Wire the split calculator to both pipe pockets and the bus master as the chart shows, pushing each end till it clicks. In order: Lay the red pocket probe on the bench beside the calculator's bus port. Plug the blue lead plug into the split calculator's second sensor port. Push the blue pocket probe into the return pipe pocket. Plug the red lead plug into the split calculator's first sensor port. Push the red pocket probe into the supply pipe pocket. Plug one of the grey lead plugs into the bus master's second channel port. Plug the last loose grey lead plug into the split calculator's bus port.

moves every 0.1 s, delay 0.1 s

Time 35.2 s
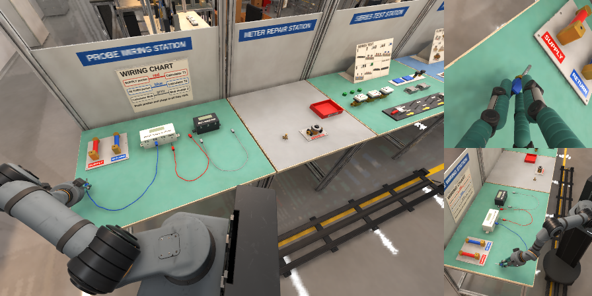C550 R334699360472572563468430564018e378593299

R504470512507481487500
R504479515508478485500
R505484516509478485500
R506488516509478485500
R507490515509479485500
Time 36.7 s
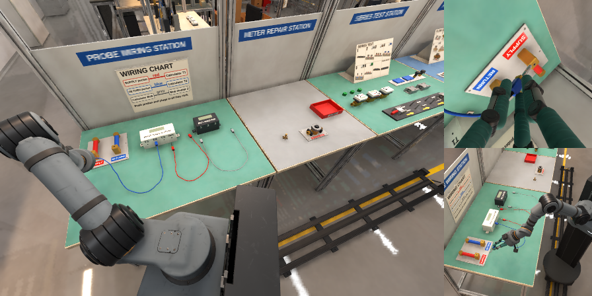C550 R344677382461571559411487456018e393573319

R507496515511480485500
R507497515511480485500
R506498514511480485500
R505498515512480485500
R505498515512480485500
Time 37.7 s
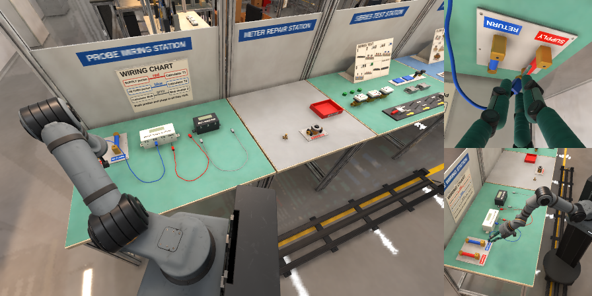C550 R350674398458570558477553419018e401572331

R502500517512480484500
R502500519512481484500
R500501522512481485500
R499502525511482486500
R499506526508487490500
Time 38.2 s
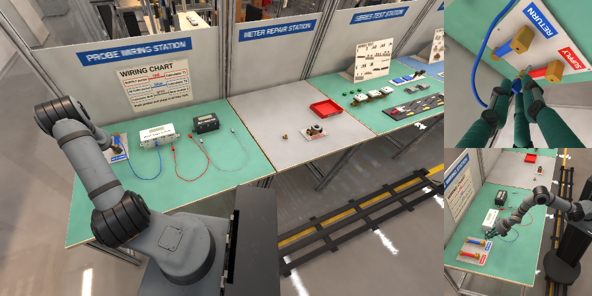C550 R351674408458570558524570433018e403575337

R498510522505492494500
R498507512503496497500
R500502503
hold
hold
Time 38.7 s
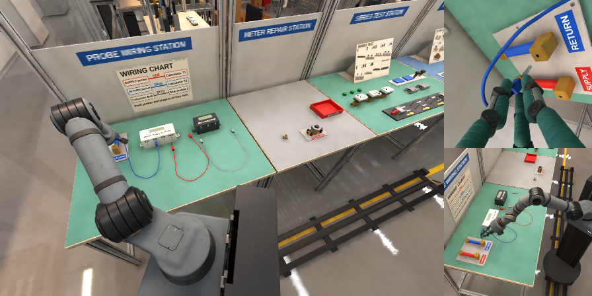C550 R351678417458570558541572443018e404581343

hold
hold
hold
hold
hold
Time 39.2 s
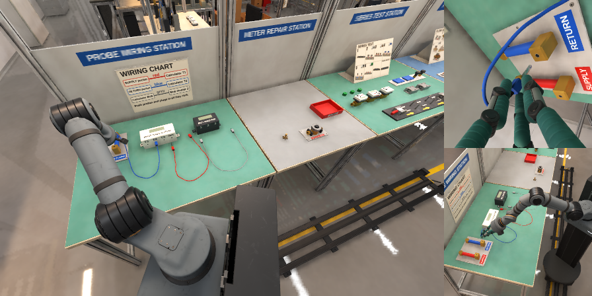C550 R351677417458570558541572443018e404581343

R499506501
R498512501
R498514501
R498513501501500500500
R499510501
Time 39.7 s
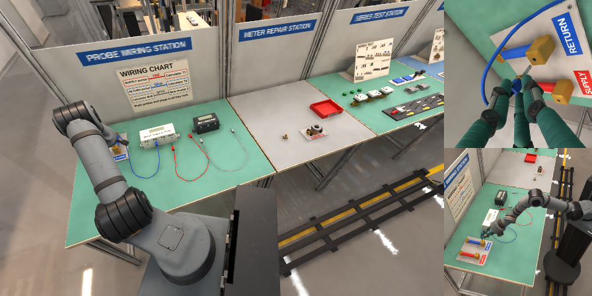C550 R350681417458570558541572443018e403584344

R500507500
R500506500
R500507500
R500508500
R500508499
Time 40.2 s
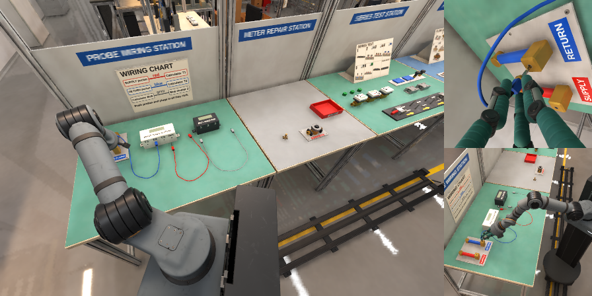C550 R350686418458569558541572444018e402588345

R500505499
hold
R500502500499500500500
hold
hold
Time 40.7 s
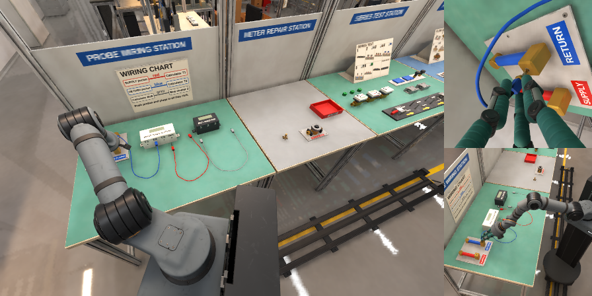C550 R350688418457569559540572444018e401590345

hold
R499506499
R499510500
R499513500
R500513500
